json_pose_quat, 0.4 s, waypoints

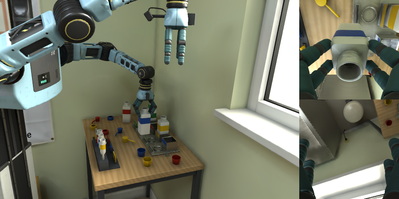R 577 -114 561, 0 0 -100, 0 100 0, 112, tips 19 -66 131, 19 66 131, -19 66 131, -19 -66 131. L 457 323 203, -1 0 -100, 92 40 -1, 50, tips 19 34 130, 19 -32 131, -19 -32 131, -19 34 131. Base. Camera 553 -787 642, -6 95 -31, 100 7 4
{"right": {"position": [0.577, -0.114, 0.561], "rotation": [0.000, 0.000, -1.000, 0.002], "gripper": 0.112, "thumb": [0.019, -0.066, 0.131], "index": [0.019, 0.066, 0.131], "middle": [-0.019, 0.066, 0.131], "ring": [-0.019, -0.066, 0.131]}, "left": {"position": [0.457, 0.323, 0.203], "rotation": [0.005, -0.549, -0.836, 0.005], "gripper": 0.050, "thumb": [0.019, 0.034, 0.130], "index": [0.019, -0.032, 0.131], "middle": [-0.019, -0.032, 0.131], "ring": [-0.019, 0.034, 0.131]}, "base": [0.000, 0.000, 0.000]}

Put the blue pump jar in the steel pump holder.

{"right": {"position": [0.578, -0.114, 0.561], "rotation": [0.001, 0.000, -1.000, 0.001]}, "left": {"position": [0.605, 0.321, 0.184], "rotation": [0.001, -0.545, -0.839, -0.002], "gripper": 0.035, "thumb": [0.019, 0.017, 0.126], "index": [0.019, -0.004, 0.122], "middle": [-0.019, -0.004, 0.122], "ring": [-0.019, 0.005, 0.123]}}
